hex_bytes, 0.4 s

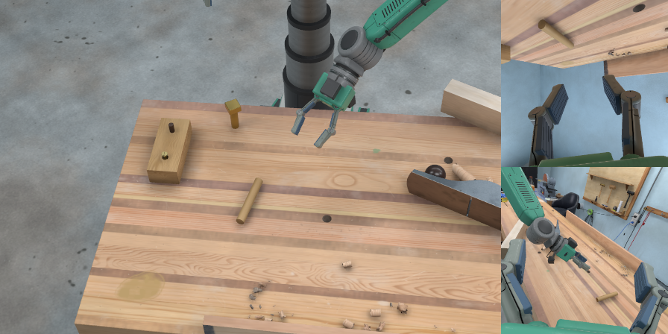R -108 1117 1409, 68 7 -73, -73 -3 -68, 116. L 32 1339 1179, -55 53 -65, 81 14 -57, 46. Camera 1481, -5 77 63, 100 7 0

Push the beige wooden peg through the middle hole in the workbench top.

7FE8097F18008008000008445DEC215CA97E79899F
